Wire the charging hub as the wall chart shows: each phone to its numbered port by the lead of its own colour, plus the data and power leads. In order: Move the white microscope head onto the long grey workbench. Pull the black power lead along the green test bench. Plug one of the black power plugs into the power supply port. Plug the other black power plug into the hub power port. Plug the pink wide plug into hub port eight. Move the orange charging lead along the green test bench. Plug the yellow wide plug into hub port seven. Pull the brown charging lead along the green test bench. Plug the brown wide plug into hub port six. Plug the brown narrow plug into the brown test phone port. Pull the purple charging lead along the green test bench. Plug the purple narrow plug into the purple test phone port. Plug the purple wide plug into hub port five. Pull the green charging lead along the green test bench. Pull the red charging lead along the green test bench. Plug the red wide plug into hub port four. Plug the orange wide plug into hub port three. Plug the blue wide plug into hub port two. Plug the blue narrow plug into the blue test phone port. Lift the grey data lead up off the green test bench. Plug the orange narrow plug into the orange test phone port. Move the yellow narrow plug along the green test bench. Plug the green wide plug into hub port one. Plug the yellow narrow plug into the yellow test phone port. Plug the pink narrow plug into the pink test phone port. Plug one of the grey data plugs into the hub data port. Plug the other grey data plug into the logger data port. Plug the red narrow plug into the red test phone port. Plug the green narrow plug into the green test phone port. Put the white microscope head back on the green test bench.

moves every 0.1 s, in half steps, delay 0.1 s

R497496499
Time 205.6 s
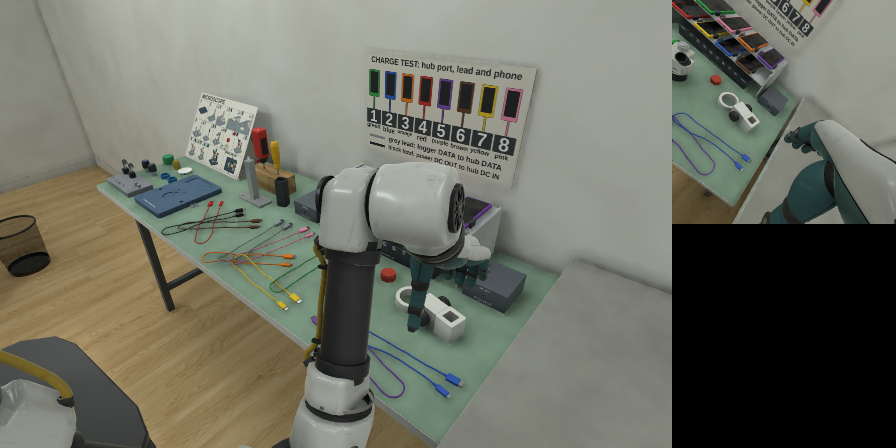C532 R530594352500600500560500580096t515488623i521606624m504606625r487607622l472604602e488610297

B503499502
B509497508
B518494516
B528492524
B535490530
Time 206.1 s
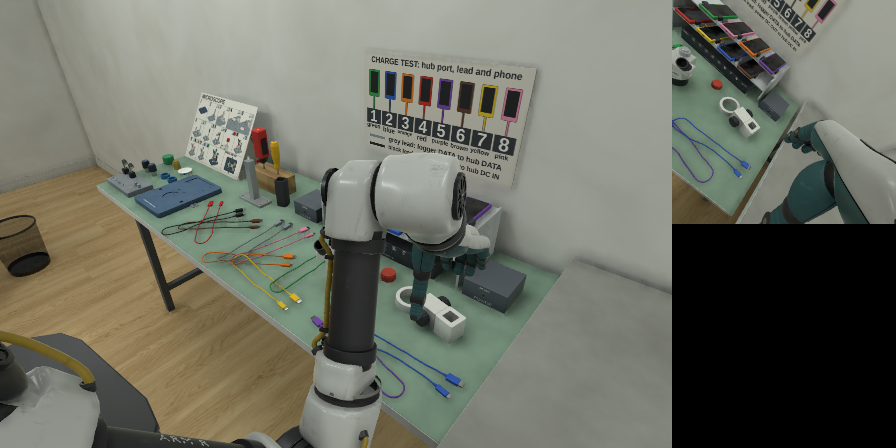C532 R532593359500600500558500582096t515488623i521606624m504606625r487607622l472604602e492610301

B540488535
B543488538
B544488539
R494496502 B542488537
B539489534
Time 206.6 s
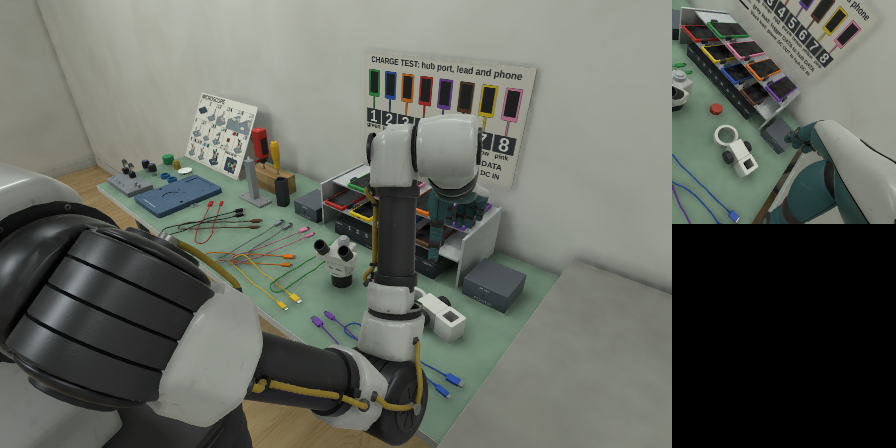C532 R542594392500600500546500589096t515488623i521606624m504606625r487607622l472604602e508610328

B534490529
B526492522
B517495515
B508498507
hold
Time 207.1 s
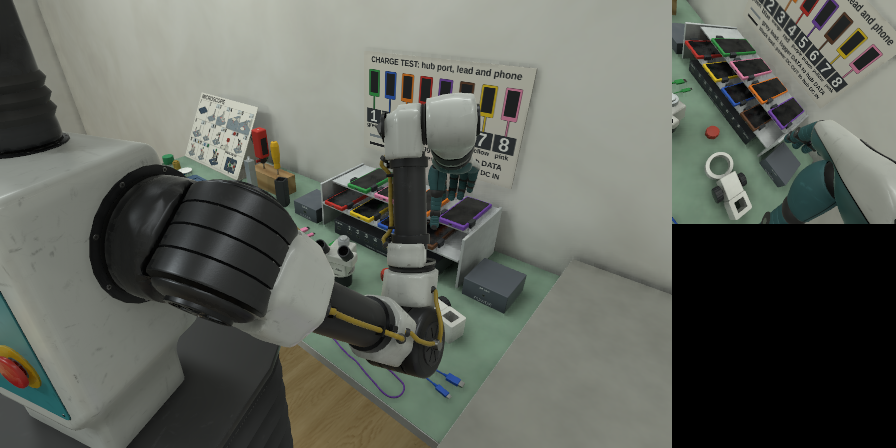C532 R545594414500600500538500592096t515488623i521606624m504606625r487607622l472604602e518610349

hold
hold
hold
hold
hold
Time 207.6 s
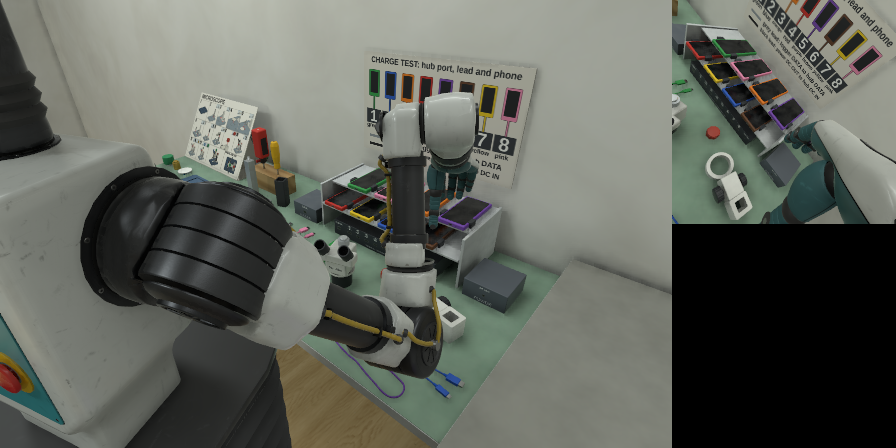C532 R545594414500600500538500592096t515488623i521606624m504606625r487607622l472604602e518610350

hold
hold
R478510514500484500500t500502501i500499500m500499500r500497500l500498501
R462526533500464500500t500510503i500495502m500497501
R444536549500448500500t500505501i500498501m500498500
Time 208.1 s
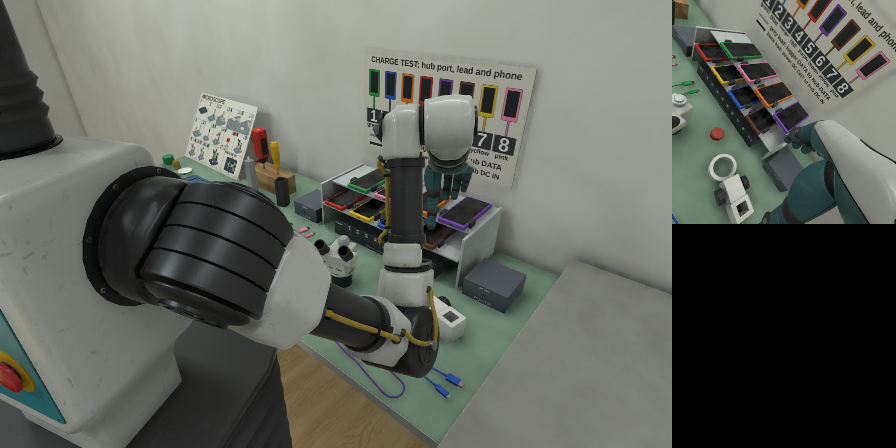C532 R542596416500600500530500595096t515489624i521604625m504606625r487605622l472603603e517611350

R434540560500438500500t500499500m500498500
R429542567502434499500
R426540566502432499500
R426540566500430500500
R427540568501432502500
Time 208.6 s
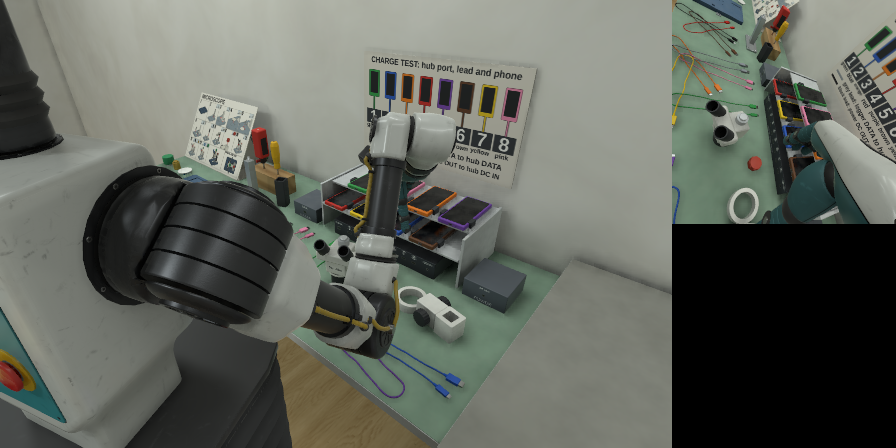C532 R525608433500600499471501596096t515490624i521602625m504603626r487604622l472602603e504613360

R429540567503434501500
R427540568502432499500
R429540567502432499500
R432542564503434501500
R443540552503448501500
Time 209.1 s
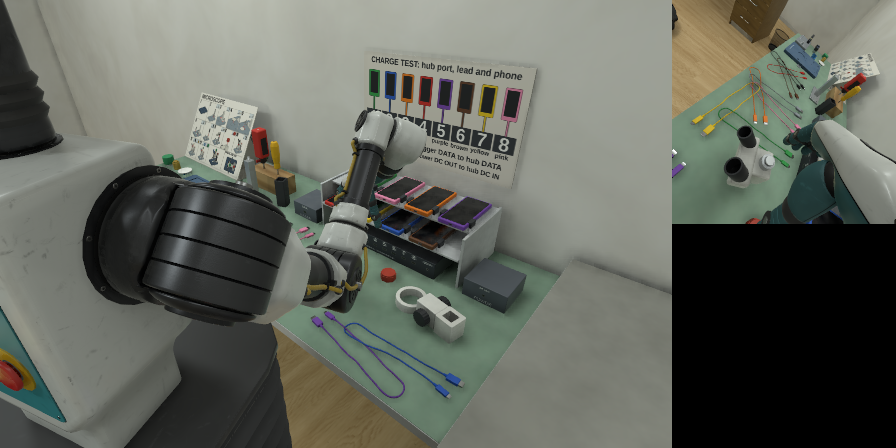C532 R506620451500600500420500560096t515490624i521602625m504603626r487604622l472602603e492604376

R459534537502464499500
R478520517502480499500
hold
hold
R499496498
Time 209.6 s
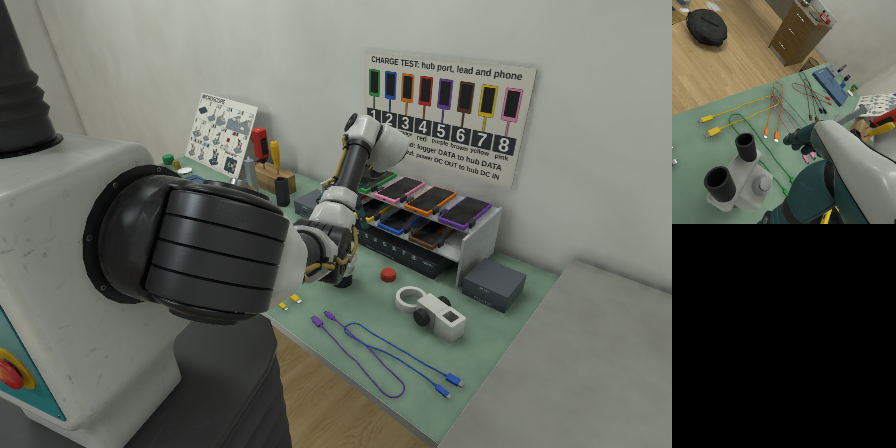C532 R499626458500600500408500539096t515490624i521602625m504603626r487604622l472602603e489596383

R497500499t500507501i500497500m500496500r500495500l500498501
R498516504500502500500i500497500l500494503
R497534507500504500500m500496499r500495500
R496542505499506498500t500502500m500496500r500496500
R496544505i500504498m500496500
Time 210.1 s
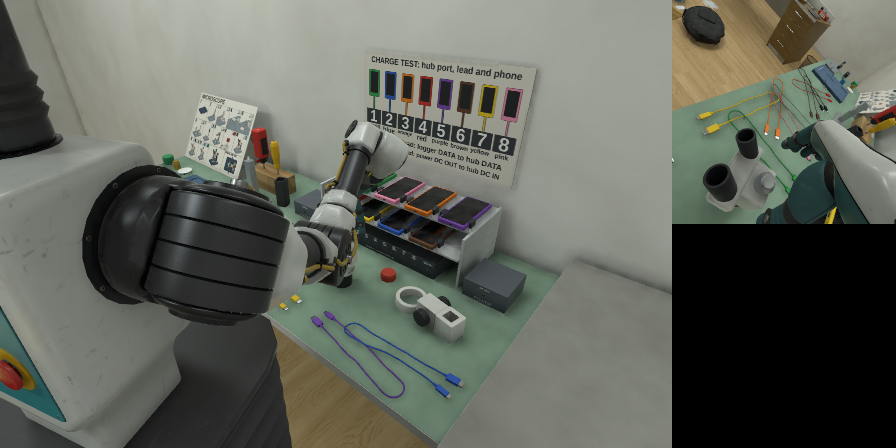C532 R499632459500600500409500541084t515497625i521595627m504599625r488598622l472597606e489596383

R497544502500502500500
R497544499t500502500i500507498m500499500
R497542499t500513501i500501500m500497500
R497540499t500500499i500504498m500499500
R499540498t500496499i500503498m500501500
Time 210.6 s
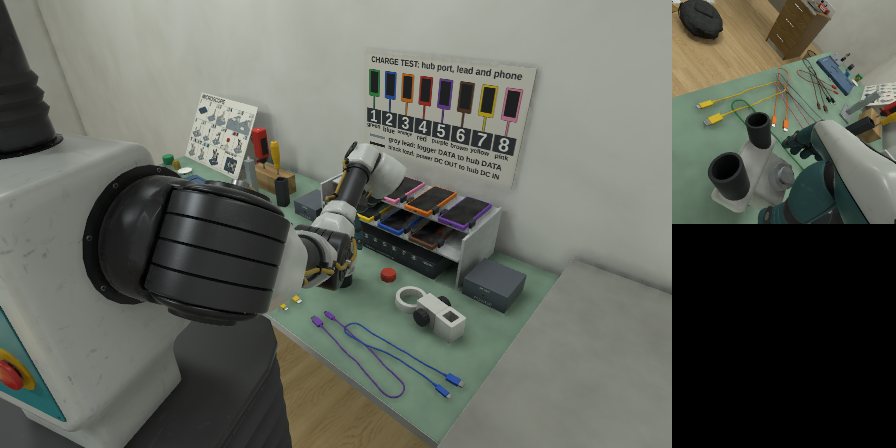C532 R499644460500600500410500543075t515505625i521596627m504594625r488596622l472596606e488598382

R498536497m500501500
R497520499m500501500
hold
Rt500501500i501506498
Rt500511501i500503499m500497500r500498500l500499501
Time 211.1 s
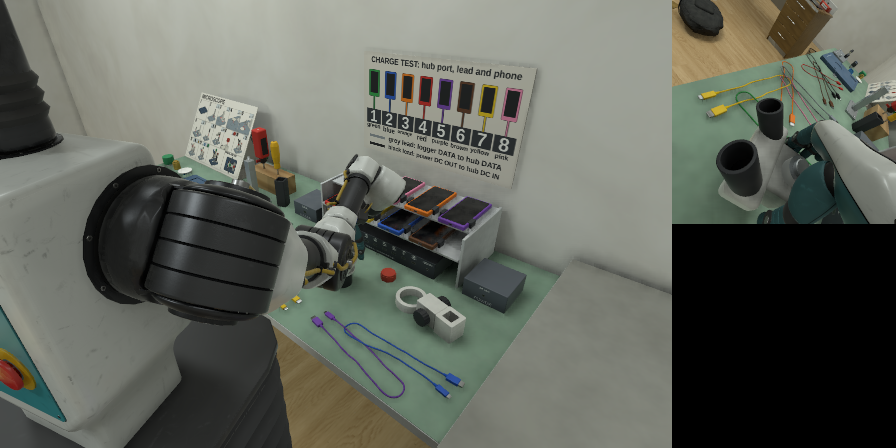C532 R499651460500600500410500543082t515498624i520596627m504595625r488596622l472596606e489598382

Rt500505500i500504498m500495500r500495500l501492503
Rt500504500i500496498m500495500r500495500
Rt500502500m500495500r500495500
Ri501495498m500495500r500495500
Ri500501500m500499500r500497500l500501500
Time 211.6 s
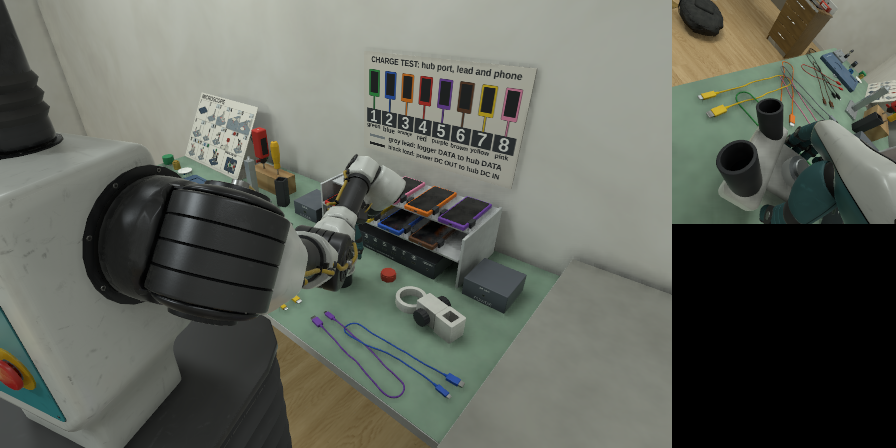C532 R499651460500600500410500543069t515506625i521591626m504589625r488589622l473589609e488598382

Rt501515499i500496501m500496500l499500500
Rt500501500i500496500m500499500
Ri500498499
R496496498t500495500i500498499
Rt500503500i500496500m500495500r500495500l501495500
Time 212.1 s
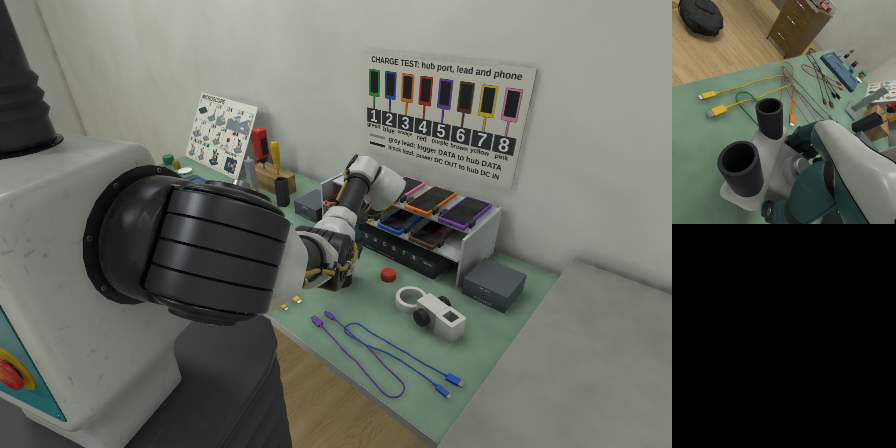C532 R499651460500600500410500543063t515509625i521588625m504586625r488587622l472589609e488598382

Rt500503500i500494500
Rt500504500i500495500m500495500r500495500l500495500
Rt500503500i500495500m499500500r500495500l500496500
Rt500498500i500495500r500495500l500496500
Rt501511499i500494500m500496499r500496500l500497500
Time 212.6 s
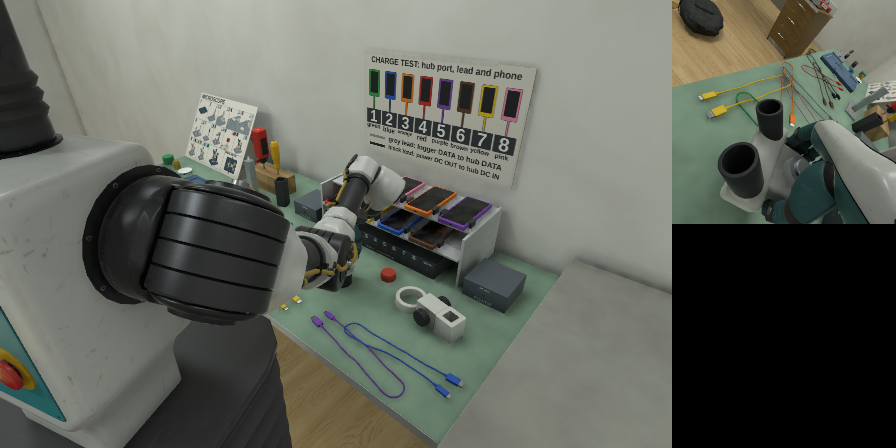C532 R498651460500600500409500543056t515511625i521582625m504583625r488580622l473581609e488598382

Rt501525496i500488499m501492499
Rt502535492i500482497m501490498
R499494498t502533492m500490498r500499500
R497486499t503534491i499478496m500487497r500496500l500497500
R497472499
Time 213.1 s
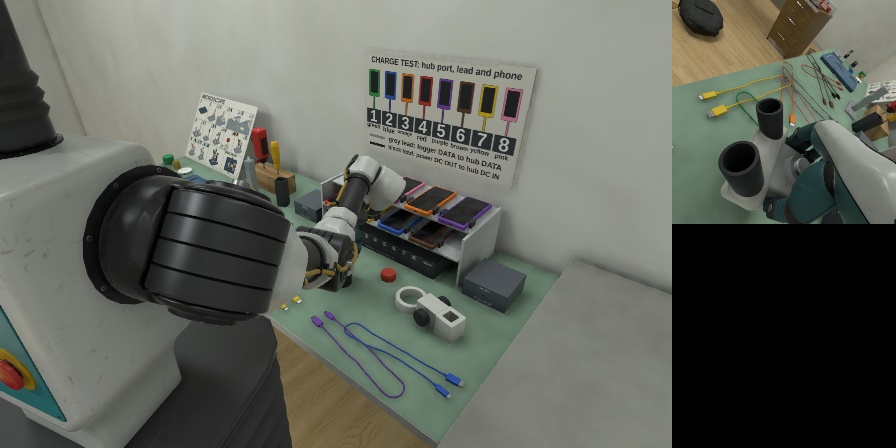C532 R499651460500600500410500543052t515514624i521581625m504582625r488577622l472579609e488598382

R497452499
R497444499
R497458499
hold
R496482498
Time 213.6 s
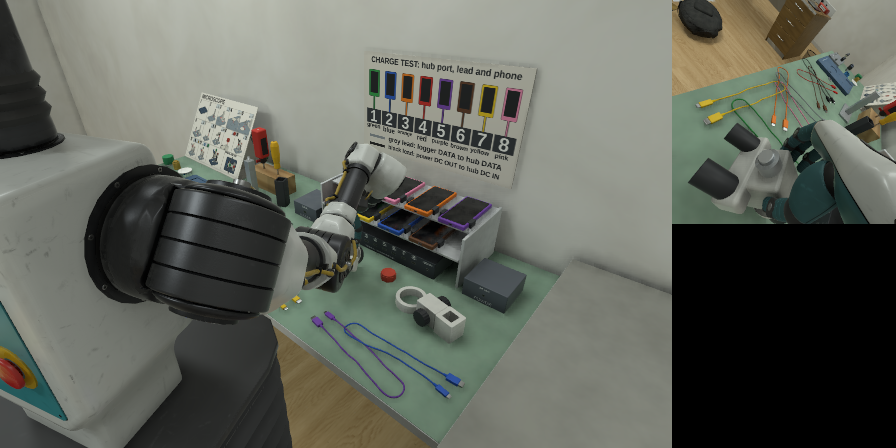C532 R499643460500600500410500543052t516514625i521581625m504581625r487573621l472576609e488599382

R497484499
hold
R498492497
R497492488500502500500
R494492477500504500500t501534491m500487498
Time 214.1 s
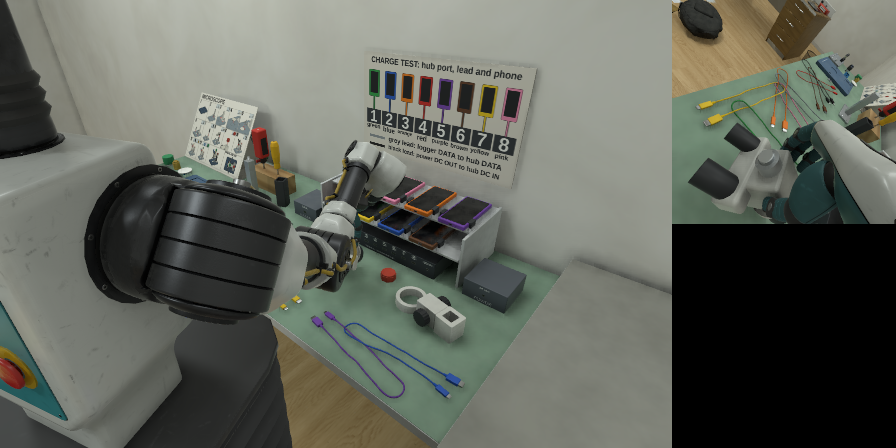C532 R499642460500600500410500543052t516514625i521581625m504581625r487573621l472576609e488599382

R492492467500506500500
R490492463500506500500
R492492462500506500500
R492492462500506500500
R492494462498506501500
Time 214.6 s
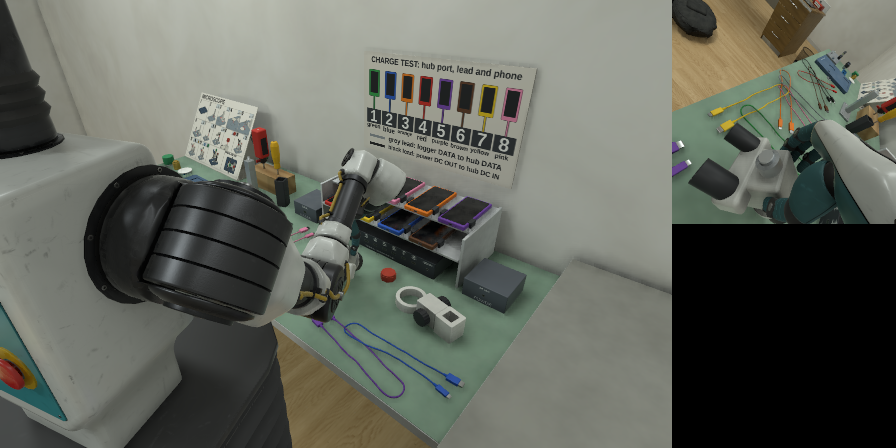C532 R497642451500600501412500548052t515514625i521581625m504581626r487573622l472576609e485608374

R492494462499506503500
R492494462501506502500
R491494461500506500500
R491492461498506501500
R492492462498506501500
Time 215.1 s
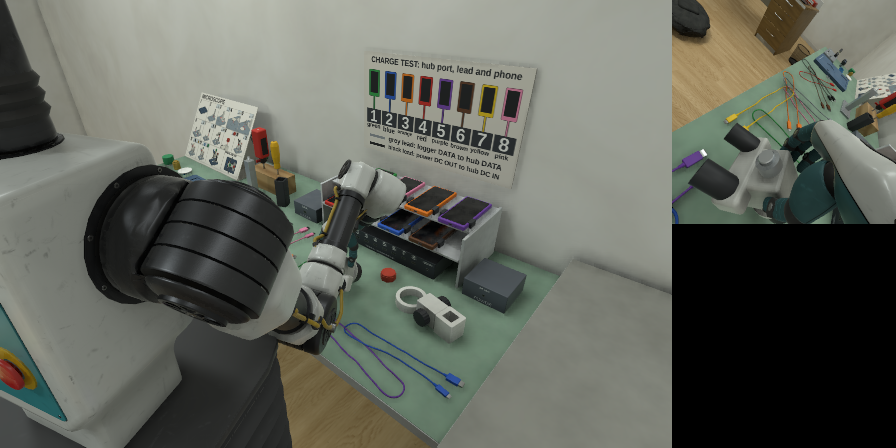C532 R496643441499600501415498553052t515514625i521581625m504581626r487573622l472576609e481616365

R493494461500506500500
R493494464500506500500
R492494467500506500500
R492492469
R492494474498504501500
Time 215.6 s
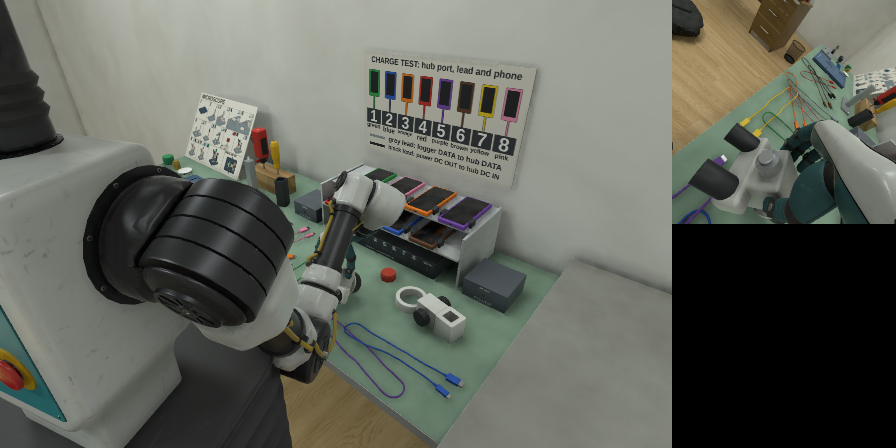C532 R494643431498600501418498557052t515514625i521581625m504581626r487573622l472576609e478621357

R494496480
R496500486500502500500
R496502491
hold
hold
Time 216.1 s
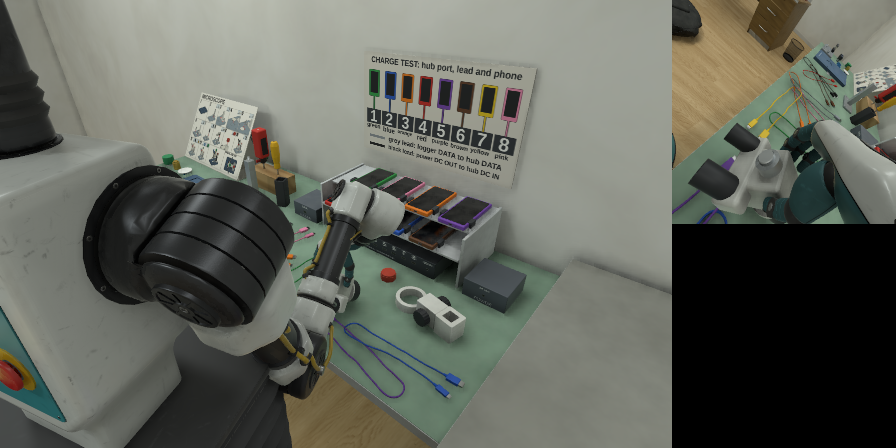C532 R493645427498600501419498559052t515514625i521581625m504581626r488573622l472576609e477624352

hold
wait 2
R496488498
hold
R494490499
hold
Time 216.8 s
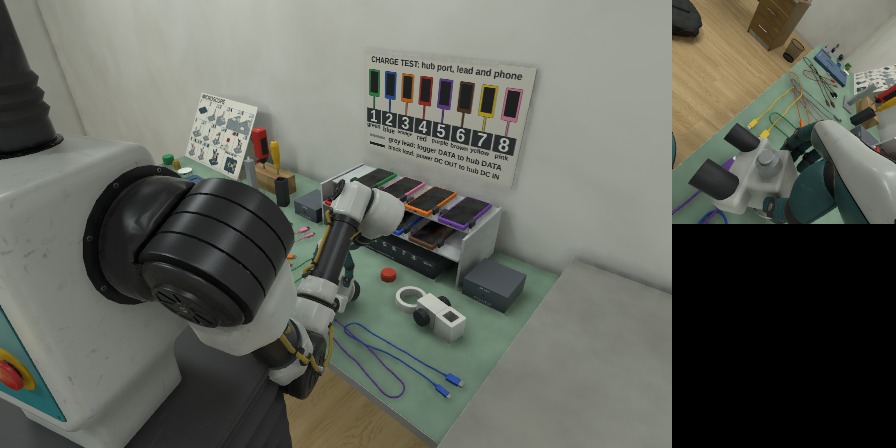C532 R493645427498600501419498559052t515514625i521581625m504581626r488573622l472576609e477624352

hold
hold
R499492498
R499494498
hold
R497494499t500534491
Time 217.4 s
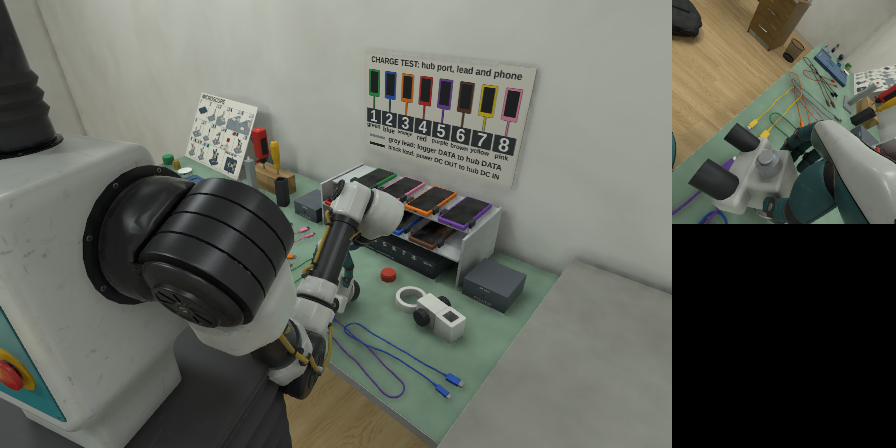C532 R493645427498600501419498559052t515514625i521581625m504581626r487573622l472576609e477624352

R497494499
R497496499
hold
R496494498
R496494498
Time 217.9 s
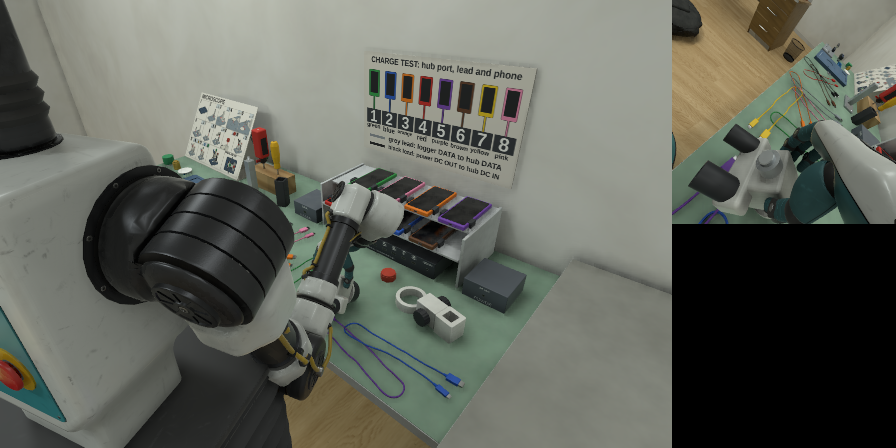C532 R493646427498600501419498559052t514514625i521581625m504582626r487574622l472576609e477624352

R497496499t503533491
hold
R499494498
R499494498
R497496499
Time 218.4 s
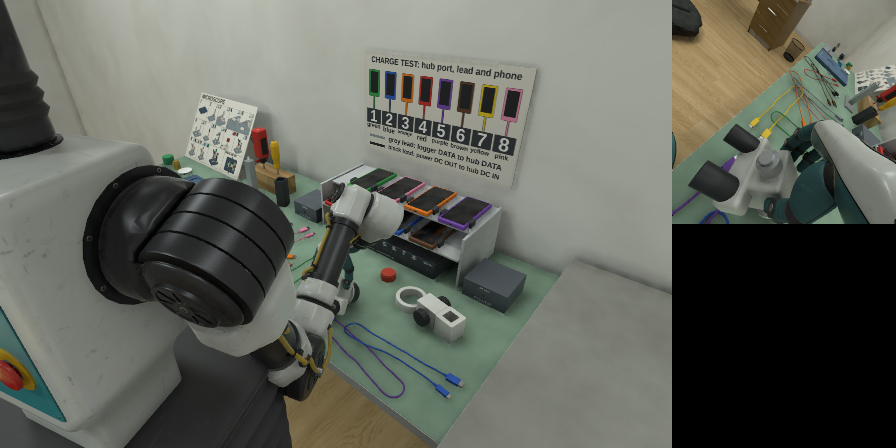C532 R493647427498600501419498559052t514514624i521581625m504582626r487574622l472576609e477624352

R497496499
hold
R496494498
R496494498
R497492499
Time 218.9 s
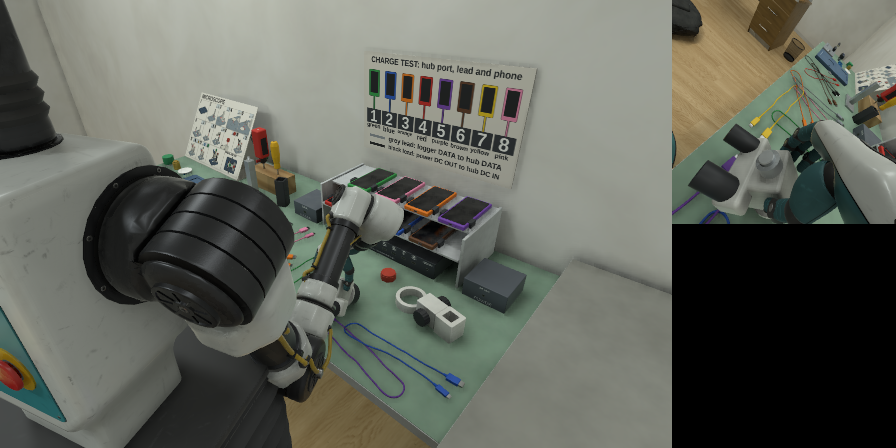C532 R493648427498600501419498559052t514514624i521581625m504582626r487573622l472576609e476624351

hold
hold
hold
Rt504534491m500486496
hold
hold
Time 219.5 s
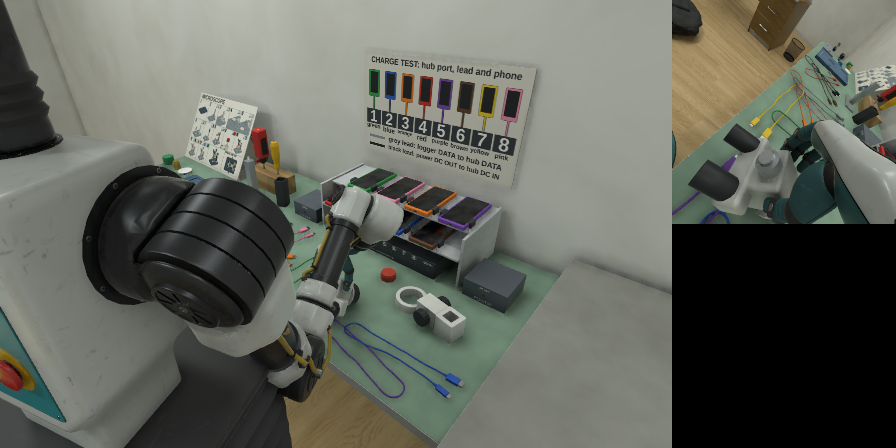C532 R493648427498600501419498559052t515514625i521581625m504581626r487573621l472576609e476624351

hold
hold
R499494498
R499496498
hold
Rt501534491m500487497r501501500
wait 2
R498494501498502501500
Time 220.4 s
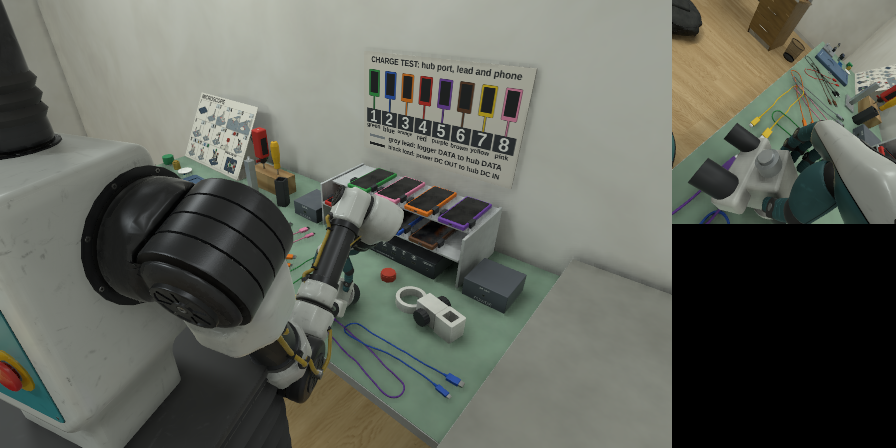C532 R493648427498600501419498559052t516514625i521581625m504581625r488573621l472576609e477624351

R499494503495502503500
R503494505493500504500
R506492508492500506500
R508492512488500508500
R509492513487500509500
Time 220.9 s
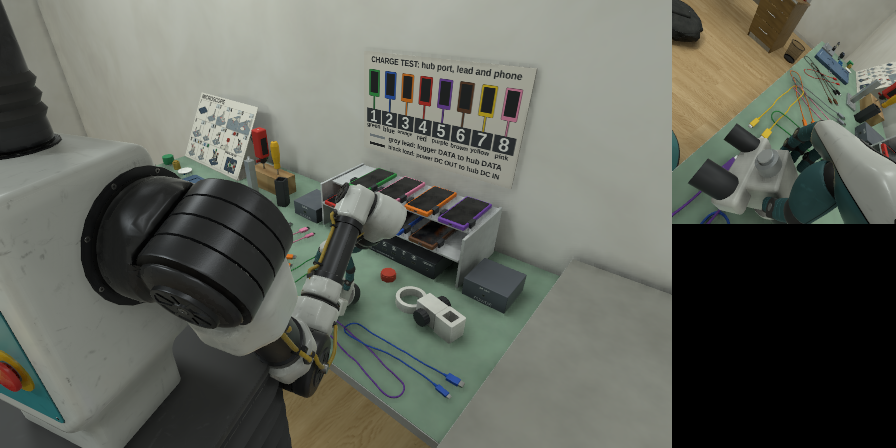C532 R494648428495600497420497559052t516514625i521581625m504581625r488573621l472576609e479623353

R510494515487500509500
R510494515487500509500
R510494515485500510500t500534491
R510496515485500510500
R510498515487500509500
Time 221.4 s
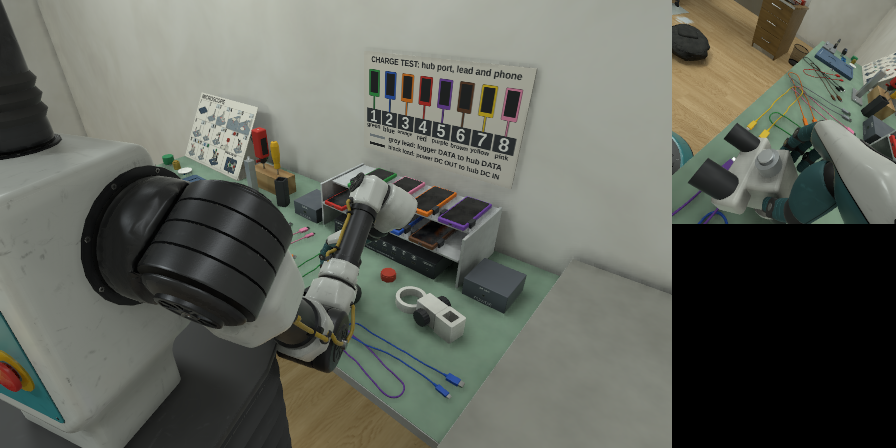C532 R496646432486598485420498559052t516514625i521581625m504581625r488573621l472576609e487618361

R509498513487500509500
R509500513487500509500
R509500513488500511500
R511500512488502511500
R508502512488502508500
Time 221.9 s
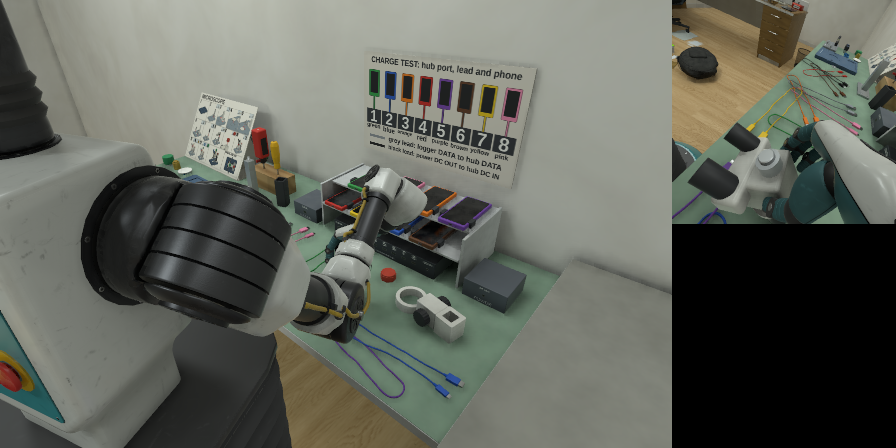C532 R499646435477594473420498559052t516514625i521581625m504581625r488573621l472576609e493611368

R506502508490500507500
R502502506493500504500
R501502502497500502500
hold
hold
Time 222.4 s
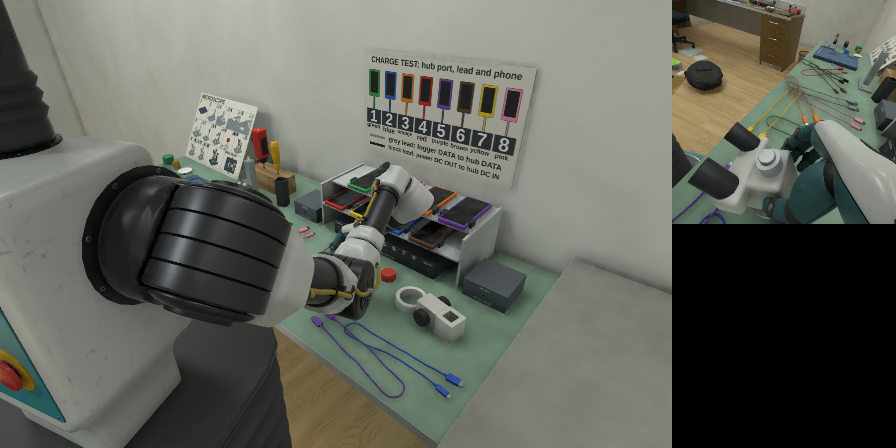C532 R501646438472590466420498560052t516514624i521581625m504581625r488573621l472576609e497605373

hold
R497502499
R499502503
R502502506
R506504508502500499500t499534491r500501501
R507504510503500498500
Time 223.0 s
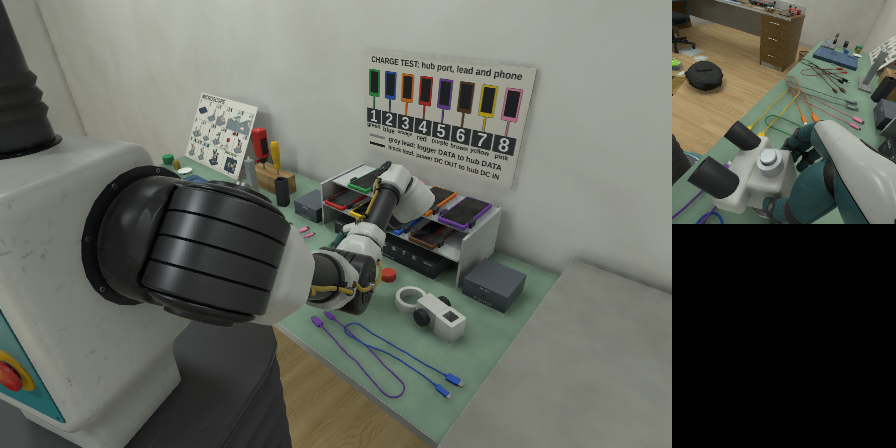C532 R502646439472590466420498560052t515514624i521581625m503581625r488574621l472576609e498604374

R508504512
R506506513503500498500
R506506513
R505508511503500498500
R505508511505500497500
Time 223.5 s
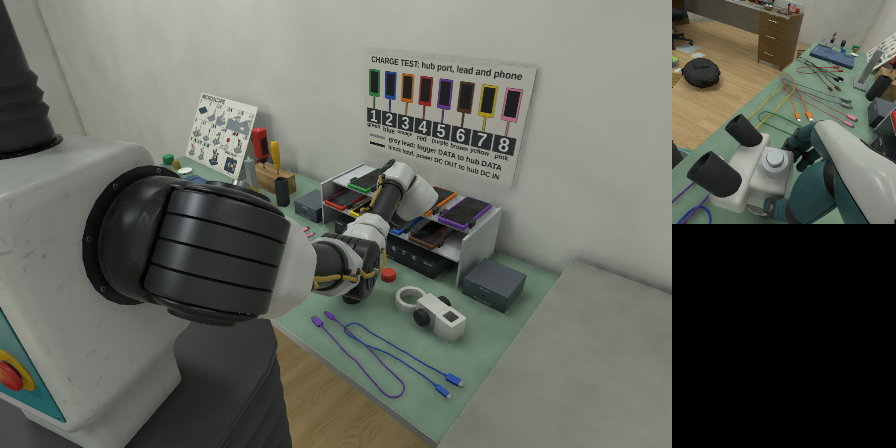C532 R505647442473591467420498560052t514514624i521580625m503581626r488574622l472576609e499599378

R504508509
R503508508503500498500
R503506508
R502506506t503534491i500480496r499499500
R501504504503500498500
